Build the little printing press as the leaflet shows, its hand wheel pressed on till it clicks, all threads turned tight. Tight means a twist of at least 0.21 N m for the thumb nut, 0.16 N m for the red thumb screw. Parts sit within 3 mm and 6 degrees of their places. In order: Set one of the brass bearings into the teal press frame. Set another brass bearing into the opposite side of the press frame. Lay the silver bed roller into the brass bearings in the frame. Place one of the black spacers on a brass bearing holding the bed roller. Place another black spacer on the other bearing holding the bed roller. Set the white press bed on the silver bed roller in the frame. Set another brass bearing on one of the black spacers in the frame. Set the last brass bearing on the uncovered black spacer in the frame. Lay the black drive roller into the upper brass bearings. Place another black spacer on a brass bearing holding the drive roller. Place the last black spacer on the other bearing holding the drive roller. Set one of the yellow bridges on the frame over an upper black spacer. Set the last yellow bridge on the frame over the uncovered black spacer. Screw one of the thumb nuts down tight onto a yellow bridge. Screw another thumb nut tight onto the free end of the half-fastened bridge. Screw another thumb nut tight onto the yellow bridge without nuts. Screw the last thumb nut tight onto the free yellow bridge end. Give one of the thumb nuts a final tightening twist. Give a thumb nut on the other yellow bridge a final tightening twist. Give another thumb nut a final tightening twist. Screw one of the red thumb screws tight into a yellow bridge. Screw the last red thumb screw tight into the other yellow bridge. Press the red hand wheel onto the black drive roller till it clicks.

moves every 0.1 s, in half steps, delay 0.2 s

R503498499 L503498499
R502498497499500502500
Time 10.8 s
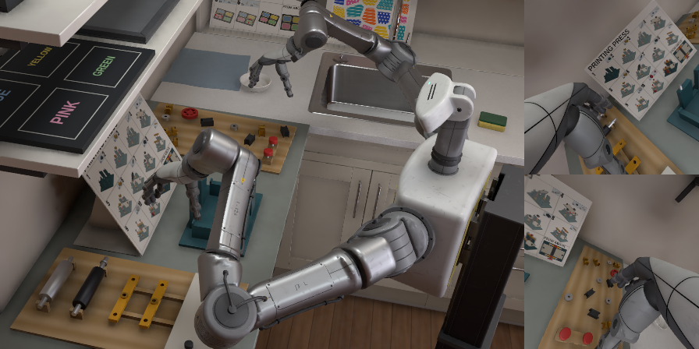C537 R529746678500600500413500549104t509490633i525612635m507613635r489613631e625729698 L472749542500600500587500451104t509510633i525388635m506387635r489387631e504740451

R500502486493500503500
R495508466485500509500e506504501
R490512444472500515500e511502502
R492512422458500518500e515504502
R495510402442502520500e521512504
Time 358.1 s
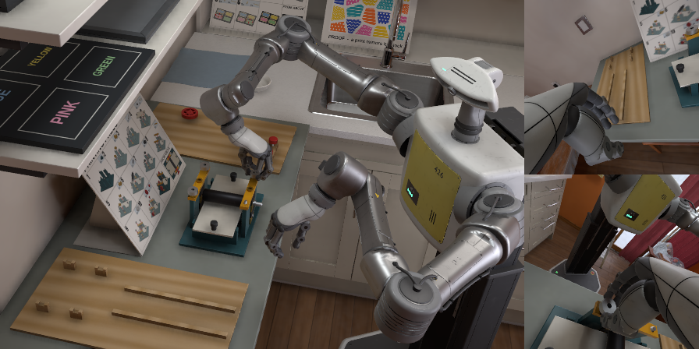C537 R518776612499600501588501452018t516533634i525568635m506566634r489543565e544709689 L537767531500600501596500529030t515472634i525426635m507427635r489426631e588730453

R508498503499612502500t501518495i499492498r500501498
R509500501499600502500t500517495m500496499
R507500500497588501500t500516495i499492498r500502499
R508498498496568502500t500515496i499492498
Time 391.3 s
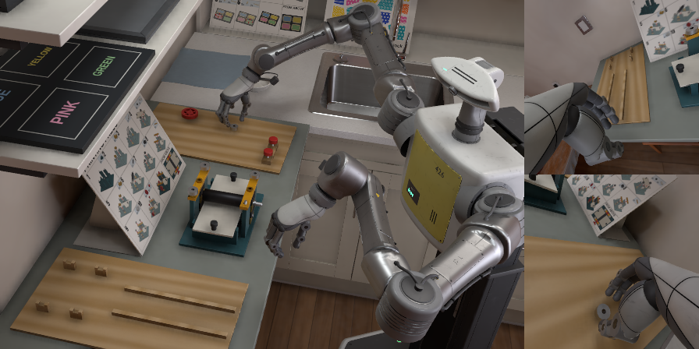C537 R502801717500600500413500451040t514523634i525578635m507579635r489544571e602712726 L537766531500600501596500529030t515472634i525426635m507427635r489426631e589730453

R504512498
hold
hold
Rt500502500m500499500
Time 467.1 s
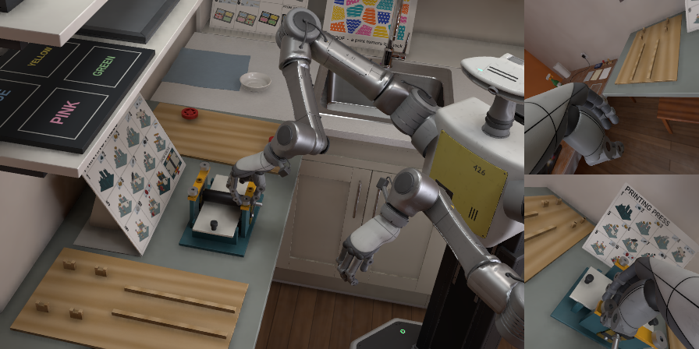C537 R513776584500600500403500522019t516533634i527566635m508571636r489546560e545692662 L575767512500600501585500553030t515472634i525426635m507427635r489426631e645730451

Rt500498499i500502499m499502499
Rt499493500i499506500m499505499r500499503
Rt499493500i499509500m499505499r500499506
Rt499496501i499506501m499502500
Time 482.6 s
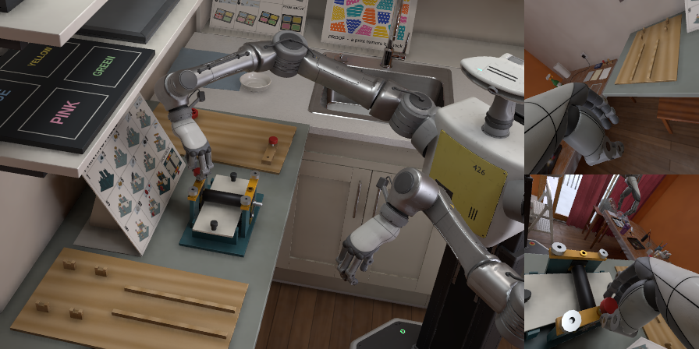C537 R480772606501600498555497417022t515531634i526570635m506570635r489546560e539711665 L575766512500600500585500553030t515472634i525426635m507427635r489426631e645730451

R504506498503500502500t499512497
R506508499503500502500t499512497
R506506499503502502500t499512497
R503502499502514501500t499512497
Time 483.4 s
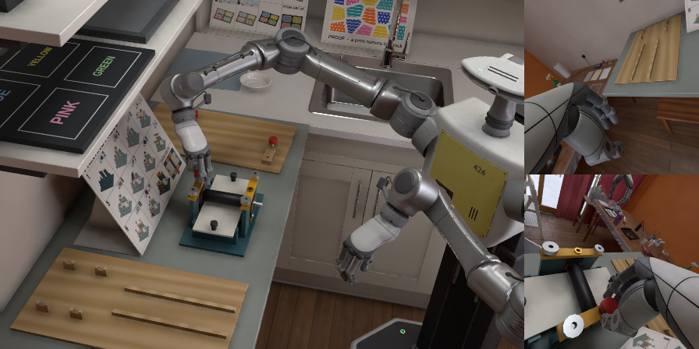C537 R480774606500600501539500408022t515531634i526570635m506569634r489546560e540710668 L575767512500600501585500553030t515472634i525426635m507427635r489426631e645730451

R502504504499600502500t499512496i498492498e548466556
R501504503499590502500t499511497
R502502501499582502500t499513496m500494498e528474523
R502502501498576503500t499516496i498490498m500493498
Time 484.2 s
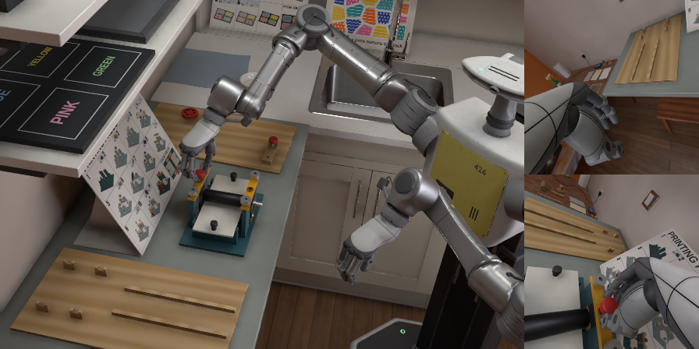C537 R481774606501600501421501439022t515532634i526569636m507569635r489546560e555700688 L575766512499600501585500553030t515472634i525426635m507427635r489426631e645730451

R502504501502612501500t499512497m500497499
R502504501502618501500t498510497i499495498m500498499
R502504501502622501500t498509498
R502502501504622500500t498510497i499495499e450486384
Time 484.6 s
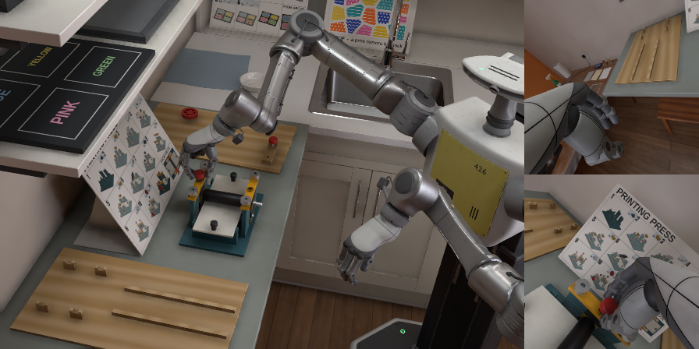C537 R481774606501600499401501511022t515531634i526569635m507569635r489546560e550703683 L575766512499600500585500553030t515472634i525426635m507427635r489426631e645730451

R502502501504622500500t499515496i499494499m500496499e458482375
R502502501504622500500t499518495i499493498
R502502501503622499500t499518495e469502384
R502502501504602498500t499516495e481496396
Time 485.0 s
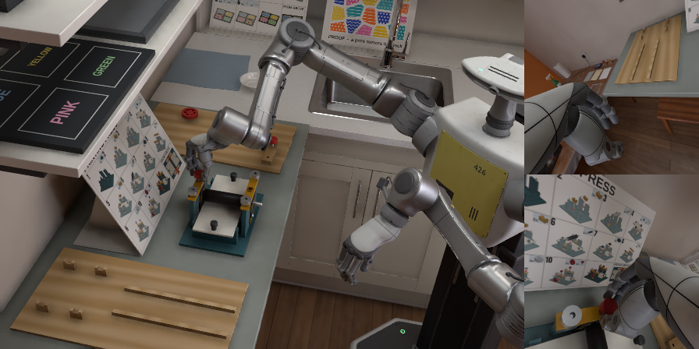C537 R481774606500600499446501584022t515530634i526569635m507568635r489546560e541700662 L575767512499600500585500553030t515472634i525426635m507427635r489426631e645730451

R502500501503568499500t499516496
Rt499508498i499497499m500498499e495498459
R502500504503494499500t500499500i500499500m500499500
R502498504503454499500i500501500m500501500
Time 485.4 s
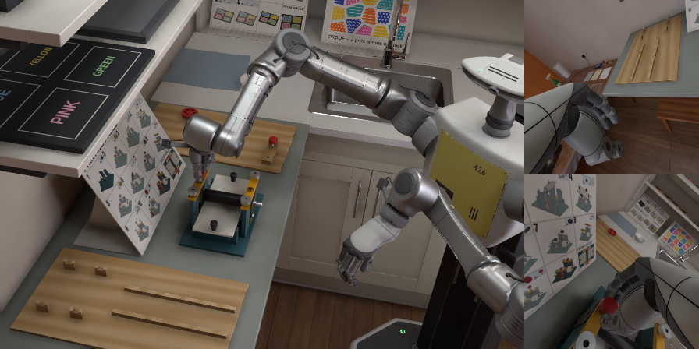C537 R481774605500600499506501600022t515531634i526569635m507569635r489546560e537699644 L575767512500600501585500553030t515472634i525426635m507427635r489426631e645730451

R501498503500414500500t500499500
R502498501498388499500i500501500m500501500
R503498502498380499500t500499500i500501500m500501500e527500600
R506498501497380501500t499496500i500504500m500504500
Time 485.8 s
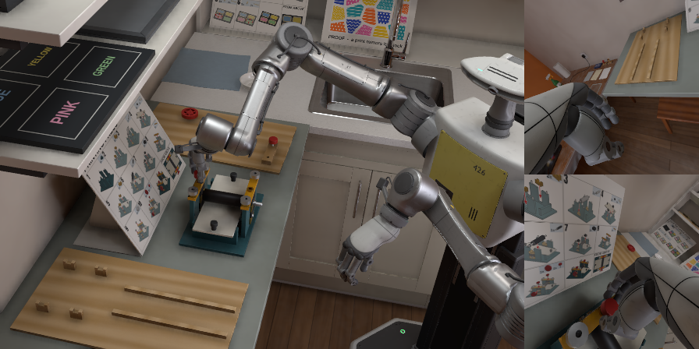C537 R480774606500600501474499596026t515528634i526570635m506570635r489546560e539697649 L575767512500600501585500553030t515472634i525426635m507427635r489426631e645730451

R504498500497380501500e538516609
R503498502497380501500t500498500i500503500m500503500r500499502
R503498502497378501500i500502500m500502500r500499506
R503498502496386500500r500499506e540520575
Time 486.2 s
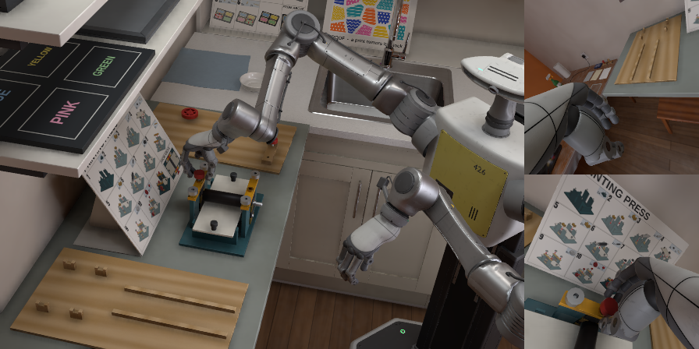C537 R481774606501600502405501530033t514525634i526574635m506574635r489546560e546698671 L575766512499600501585500553030t515472634i525426635m507427635r489426631e645730451

R503496502496396500500r500499506
R502494501496404500500r500499505
R501494503496414500500m500501500r500499504
R499496502497420501500i499501500
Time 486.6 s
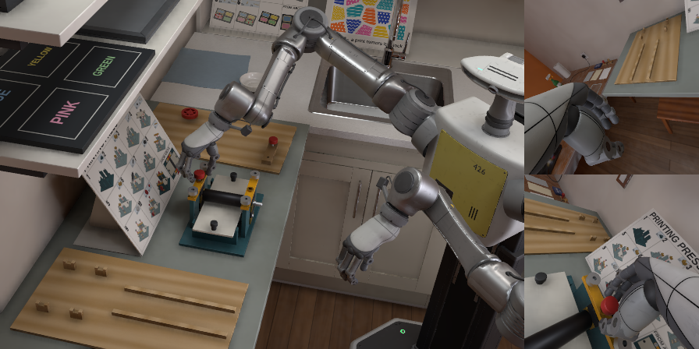C537 R481774606501600502413502451035t514525634i526575635m506576635r489545568e554702687 L575766512500600500585500553030t515472634i525426635m507427635r489426631e645730451

R500496500497422501500
R501496498498418499500r500500501e469534478
R502494497498412499500e457556471
R503496499498406496500t500503500i500499500m500498500
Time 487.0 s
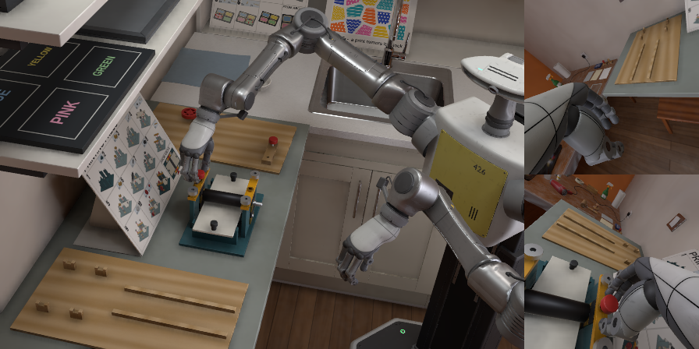C537 R480774606500600502456501410036t514525634i525576635m506576635r489544571e554703688 L575766512499600500585500553030t515472634i525426635m507427635r489426631e645730451

R504496498498394496500t501505500i500496500m500496500
R503496495498394496500m500496500
R503496495499420497500t501504500i500501500m500495500
R505496496499458497500t500501500i501500500m501500500
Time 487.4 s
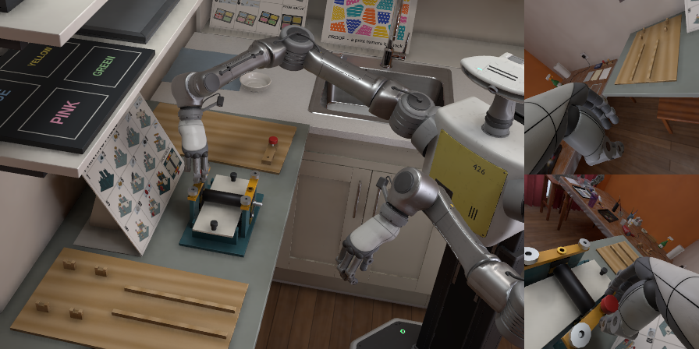C537 R480774607499600501518501402032t515527634i525576635m506575635r489544571e544713679 L575766512499600500585500553030t515472634i525426635m507427635r489426631e645730451

R507496500501498498500t500506498i500497499m500498499r500500499
R506496501501534498500t501514496i499492498m500495497r500500497e512488519
R503496502502576501500t502519494i499490498m499492497
R504496500502602501500t501519494i499491498m500491497r500500497
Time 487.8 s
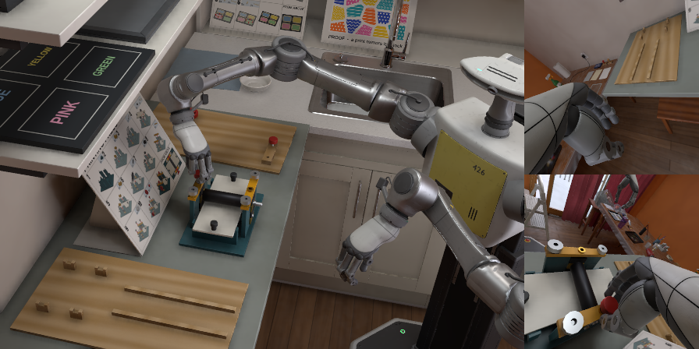C537 R480774606500600500547500412025t515531634i526573635m507572635r489544571e539716670 L575767512500600501585500553030t515472634i525426635m507427635r489426631e645730451

R506496501499604502500t501518494r500500497e552464568
R504498500499596502500t501519494i498489497m500491497r500500497
R503498499499590502500t501519494r500500497
R504498498498586503500t501519494r500501497
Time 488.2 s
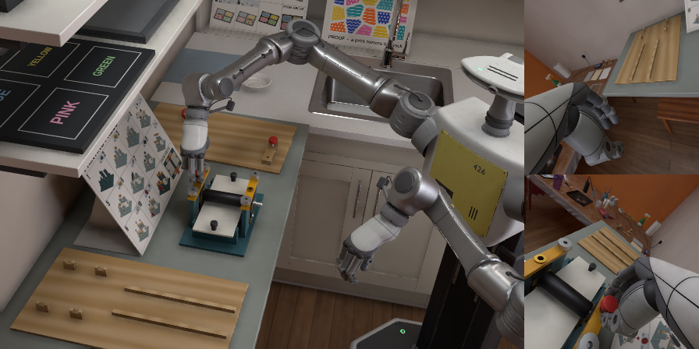C537 R480774606501600502488502401022t516533633i526572635m507570634r489544567e548710684 L575766512500600500585500553030t515472634i525426635m507427635r489426631e646730451

R504498498498584503500t501519494r500501497
R504498498499586502500t501520494r500501497
R504498498501590503500t501520494i498490498
R502498497501596503500t501520494r500501498e477496469
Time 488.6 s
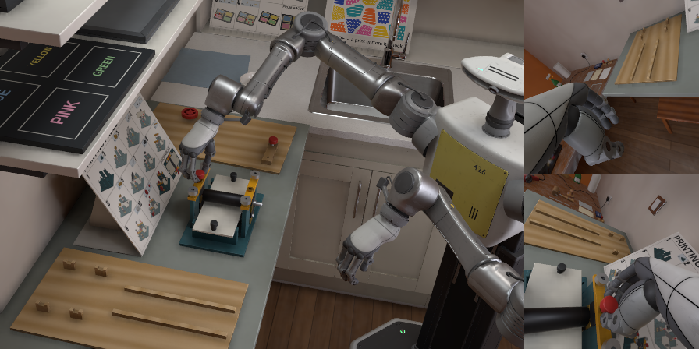C537 R481774606501600501425501433022t516533633i526571635m507570634r489545563e554707691 L575766512500600500585500553030t515472634i525426635m507427635r489426631e645730451

R502498497501608503500t501520493
R499498497502616501500t501520493r499501499
R499498497502620501500t501520493e446490402
R499498497502622501500t501521494i499492498m500494498
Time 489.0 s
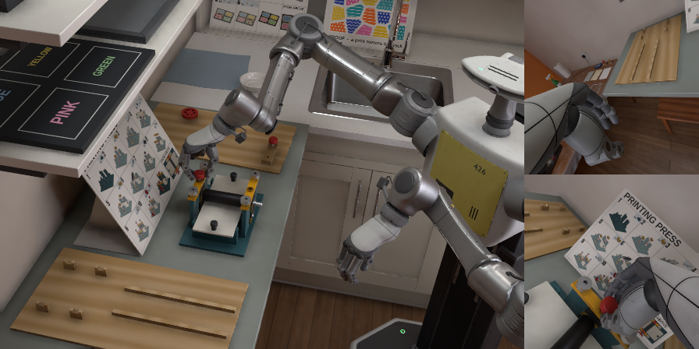C537 R481774606501600500400501502022t516532634i526571635m507569634r489546560e551707685 L575766512500600500585500553030t515472634i525426635m507427635r489426631e645730451

R500498500504622500500t501520494i499493498e452484380
R500498500506620499500t501520494m500495498
R500498500504620498500t501519494i499494498e467492380
R500498500503614499500t501519494i499495498m500496498e480480381
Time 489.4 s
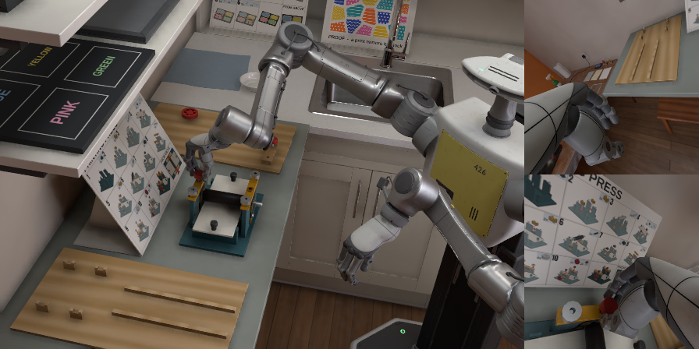C537 R481774606500600499439501579022t515531634i526570635m507568634r488546560e541704665 L575766512499600500585500553030t515472634i525426635m507427635r489426631e645730451

R500498500503584499500t501519494e493476406
R500496500503546499500t500513496i499496499m500497499e497484437
R501496503501506498500t500503500i500498500m500498500
R500496504501482498500t500499500i500499500m500499500
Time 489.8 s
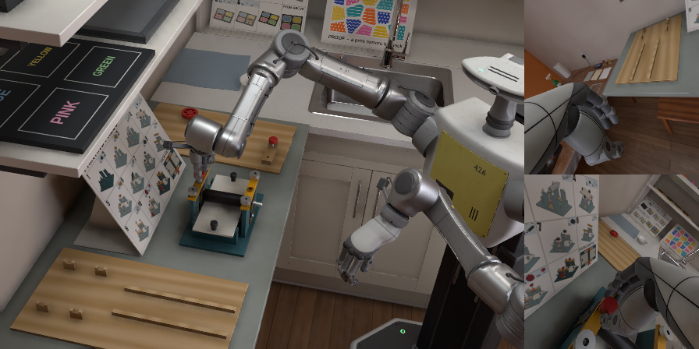C537 R481774605500600500505500600022t516532634i526571635m506570634r488546560e537700645 L575767512500600501585500553030t515472634i525426635m507427635r489426631e645730451

R501498503500482500500t500499500i500499500m500500499
Rt500500499i500501500
R503498499i500502500m500501500
Rt500498500i500504500m500503500
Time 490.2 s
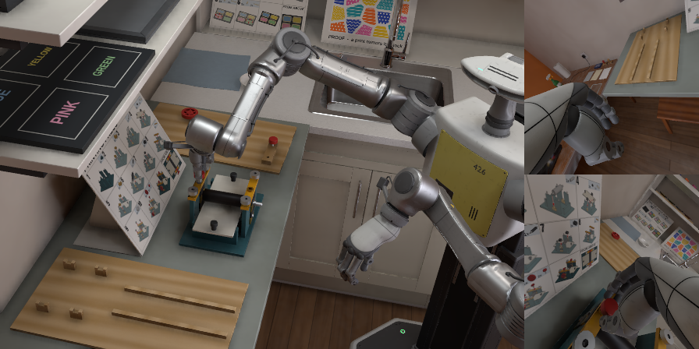C537 R480774606500600500498500600026t515529634i526570635m506570634r488546560e537699644 L575766512499600500585500553030t515472634i525426635m507427635r489426631e645730451

R504498500500488500500t499497500i500503500m500504500
R504498500500446500500
R503498502498404499500i500501500r500498504e518490568
R505496503498384499500i500501500m500501501r501497507
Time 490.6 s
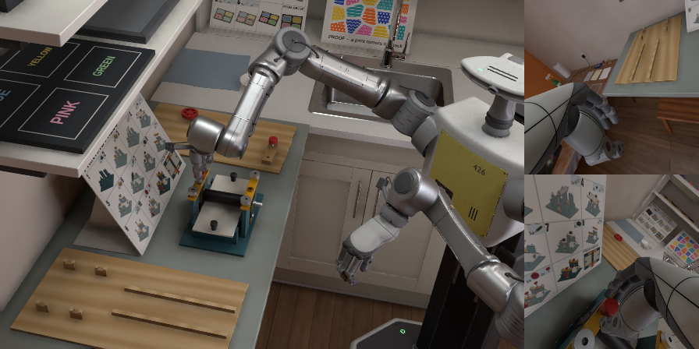C537 R480774605500600501489499599032t515526634i526574635m506574634r488546560e538698645 L575767512500600501585500553030t515472634i525426635m507427635r489426631e645730451

R506496501498380499500i500501500m500501501r501498508
R504498500498378499500r500499506e535512607
R503500499497378501500i500501500m500501500r500500504
R504498500497380501500
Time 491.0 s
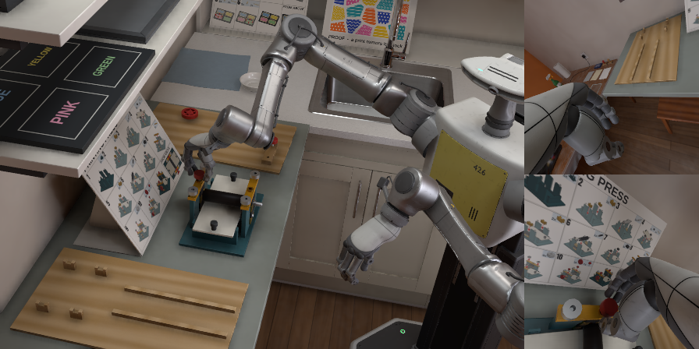C537 R481774606501600501418500558034t514525634i526575635m506575635r489544568e543698663 L575766512499600501585500553030t515472634i525426635m507427635r489426631e645730451

R505498503497382501500e543520582
R503496502496390500500r500500501
R503496502496402500500
R502494501496410500500
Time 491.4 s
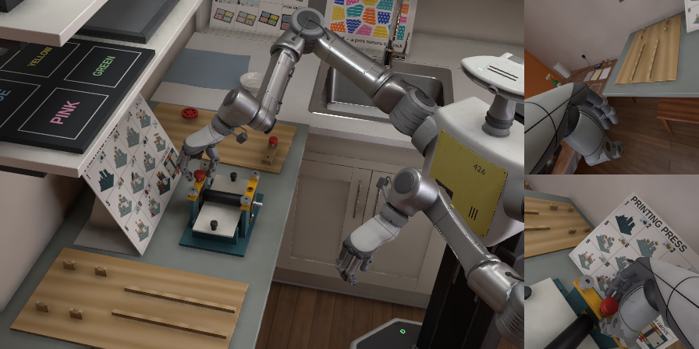C537 R481775606501600502403501474035t514525634i526576635m506576635r489544571e552701684 L575767512500600501585500553030t515472634i525426635m507427635r489426631e645730451

R500496500497416501500
R498494499497422501500
R500496500498420499500e474528481
R503496499498414499500e461550476
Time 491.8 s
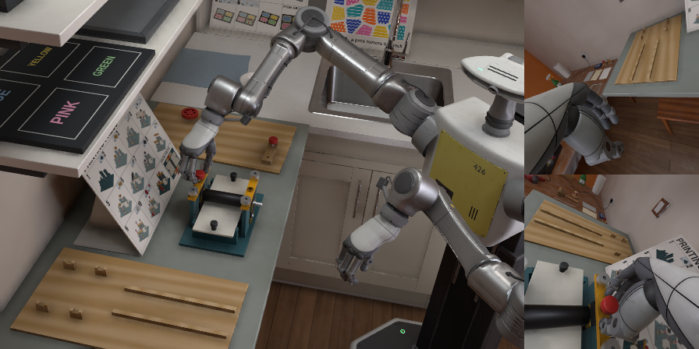C537 R481775606500600502439501421035t514525634i526576635m506576635r489543571e555702689 L575766512500600500585500553030t515472634i525426635m507427635r489426631e645730451

R503498499497408498500
R502496497498398496500t500503500i500497500m501496500
R503494495499388497500i500501500
R504496493499408497500t500503500m500496500
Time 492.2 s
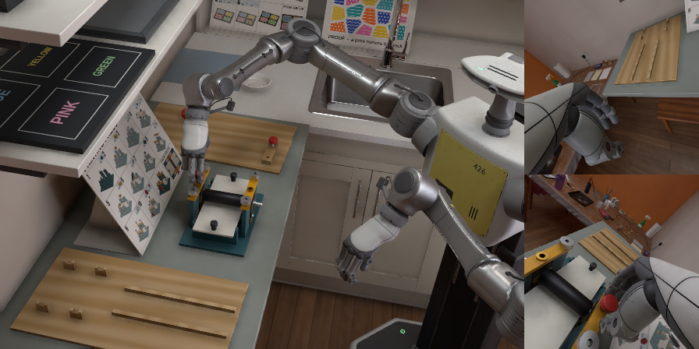C537 R480774607499600501499501400035t514525634i526576635m506576635r489543571e549709684 L575766512499600500585500553030t515472634i525426635m507427635r489426631e645730451

R506498494499442497500t500503500m500501500
R507498500501484498500
R506496501501518498500t500503500i500501500m500502500
R503496502501560498500t499500500i499500500m500499500
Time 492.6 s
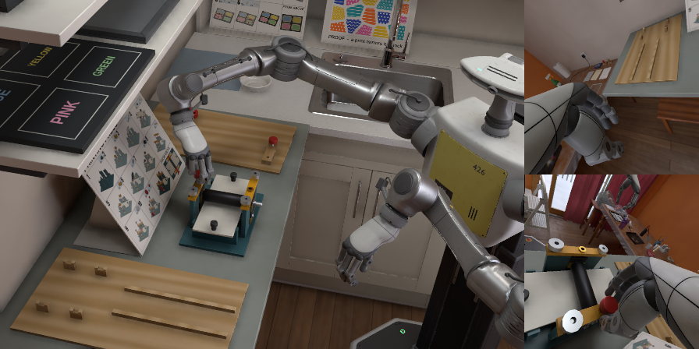C537 R480774606500600500553500415030t515529634i526577635m507573635r489543571e539716669 L575767512500600501585500553030t515472634i525426635m507427635r489426631e645730451

R504498500502596501500t500506499i499496500m500495499r500500498e546472574
R506496499501606503500t501514496i499492498m499491497r500500497
R506496499499598502500t502520494i499489498m499489497r500500497e548466556
R506496499499590502500t501518494i500492498m500490497r500500497
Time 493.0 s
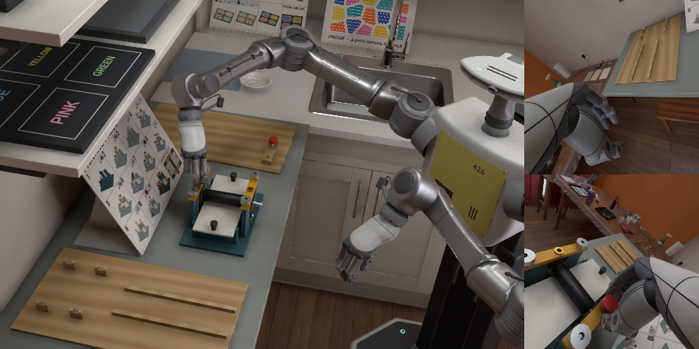C537 R480775606500600502505502400025t516532633i525575635m507572635r489544570e544713679 L575767512500600501585500553030t515472634i525426635m507427635r489426631e645730451

R504496498498586503500t501519494i499492498m500491497r500500497
R505496496498584503500t501520494i499491498m500491497r500500497
R505496496498586503500t501520493r500501497
R503496495499590502500t501520493r500501497
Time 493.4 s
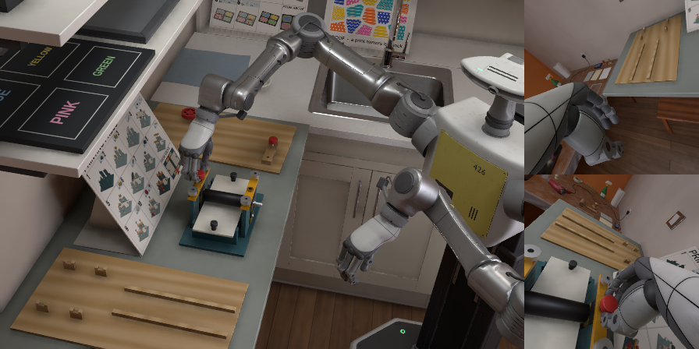C537 R480775606501600502442502419022t516533633i525573635m507569634r489544566e553707689 L575766512500600501585500553030t515472634i525426635m507427635r489426631e646730451

R503496495499594502500t501520493r500501497
R501496494501602503500t501520493r500501497e468496456
R501496494501614503500t501521493
R499496494502620504500t501521493r500501499e446490409
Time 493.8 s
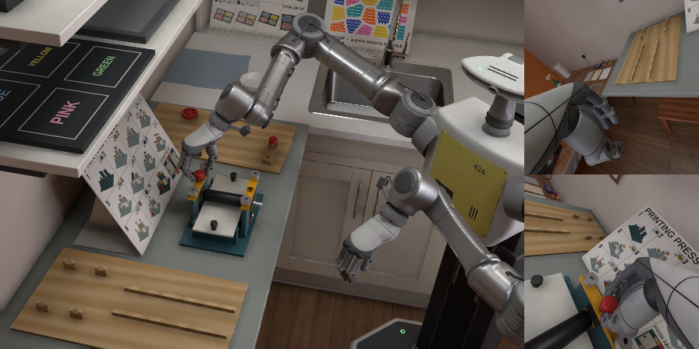C537 R481775606502600500404502473021t516533633i526572635m507569635r489545562e553708689 L575766512500600500585500553030t515472634i525426635m507427635r489426631e645730451

R499496494503620502500t501521493r500501499
R498496496504620500500t501521493m500493497e450484381
R497496498504622500500t501521493i499494498
R497496498503622502500t501521493e462496379
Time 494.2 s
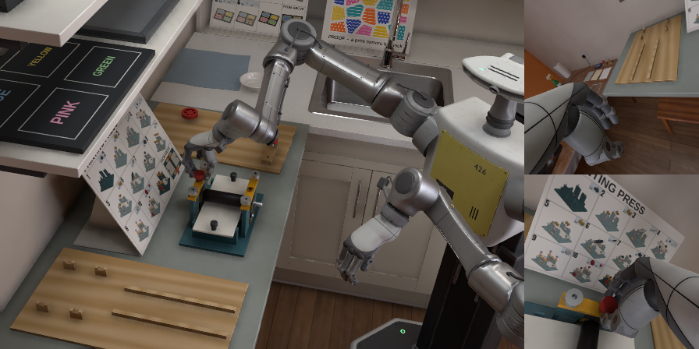C537 R481775606501600499417501556022t516532634i525571635m506568634r489546560e544706674 L575766512499600500585500553030t515472634i525426635m507427635r489426631e645730451

R497498498504620500500t502522493e474488380
R496496500504596500500t502523493e487476393
R497496501504562500500t501520494i499494499m500494498e497478422
R496494502502522501500t500509498i500497500m500497499
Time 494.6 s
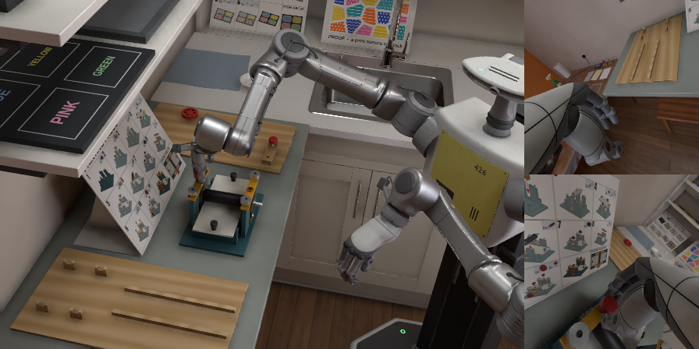C537 R481775605501600499481501598022t516532634i525571634m506568634r489546560e537703651 L576766512499600500585500553030t515472634i525426635m507427635r489426631e645730451

R497496505502486501500t500499500i500499500m500499500
R497496505500444500500t500498500i500499499m500499499e508488529
R498498503500406500500i500500499m500500499
R502498501500386500500t500500499i500502500
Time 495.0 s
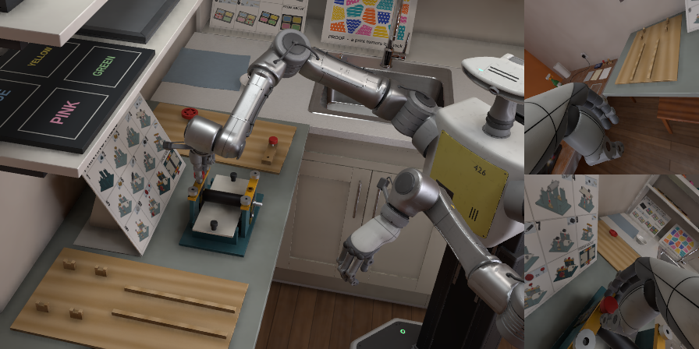C537 R481774605500600500497500600025t515530634i525572635m506570635r489546560e537699643 L575766512499600501585500553030t515472634i525426635m507427635r489426631e645730451

R506498501499380502500t500500499i500503501m500501500e529500601
R506496501497380501500t500499500i500503500m500503500
R506498501498380499500t500499500i500501500
R503498502497380501500i500499500m500501500e544522603
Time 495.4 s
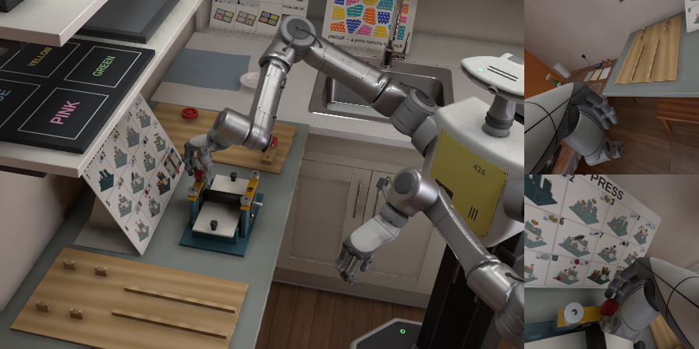C537 R480775605501600501424500565029t515528633i525574635m506571635r489546560e542697661 L575767512500600501585500553030t515472634i525426635m507427635r489426631e645730451

R503498502497378501500t500498500i500499500m500502500r500498504
R503496502497386501500i500500501m501503500r500499506
R503496502496398500500i500501501m501503501r500499507
R502496501496408500500r500499506
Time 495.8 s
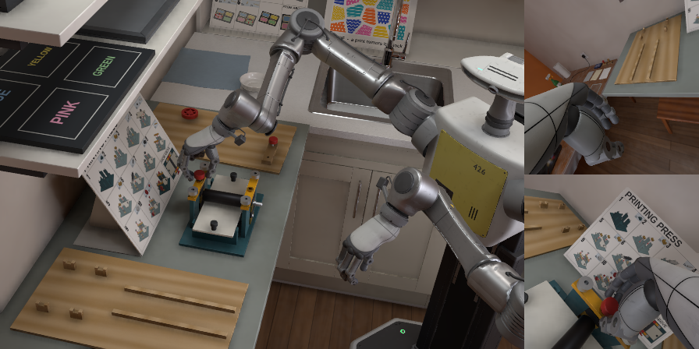C537 R481775606501600502402501481032t515527634i525574635m506574635r489545562e551701682 L575766512500600501585500553030t515472634i525426635m507427635r489426631e645730451

R499496502496416500500i500501500r500499505e503494499
R499496502497420501500r500499503
R500494500498422499500e477518481
R501494498498418499500e464544478
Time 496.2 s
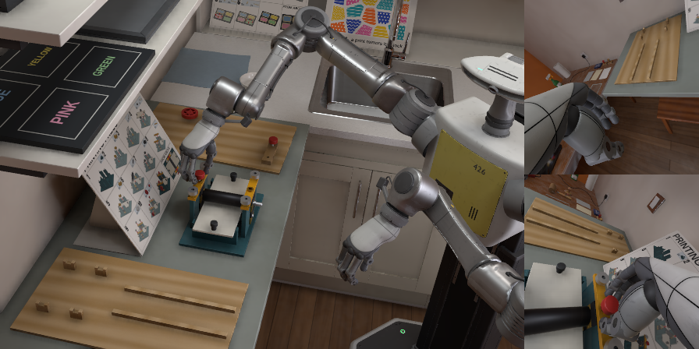C537 R481775606500600501435501424034t515526634i525576636m507576635r489544570e555702689 L575767512500600500585500553030t515472634i525426635m507427635r489426631e645730451

R502496497498410499500e455556467
R504496498499402497500t500502501i500496500m500496500
R504498498499390497500t501503501i500495500m500495500
R503496495498398496500t501504501i500499500m500495500
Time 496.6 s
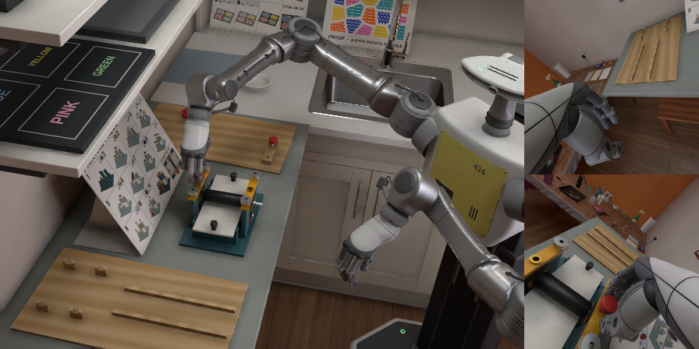C537 R480774606499600501492501400034t515526634i525576636m507576635r489543571e550709685 L575766512499600500585500553030t515472634i525426635m507427635r489426631e645730451

R505498496499428494500t500502500i500498500m500499500
R507496497500466496500t500505499i500496499m500498499
R507496500501504498500t501512496i499492498m499495497r500500497
R506496501502542501500t502520493i499489496m499491496e517484530
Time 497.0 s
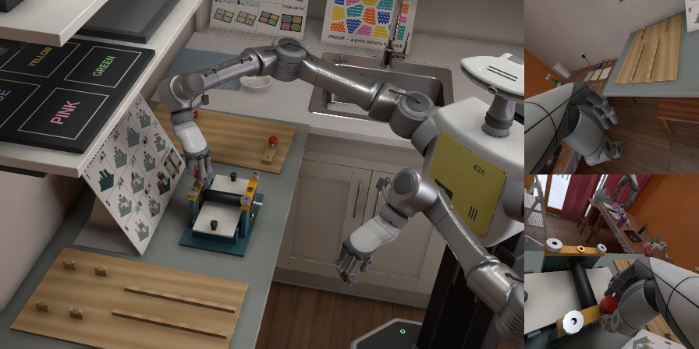C537 R480775606500600500549500413027t515529635i526574636m507572636r489543571e539717670 L575767512500600501585500553030t515472634i525426635m507427635r489426631e645730451

R504498500502584501500t502520493i499489497m499491497r500500497
R504496500500606500500t501520494i498489497m500491497r500500497
R504496500499602502500t501519494r500500497e549464561
R504498500499594502500t501519494r500500497
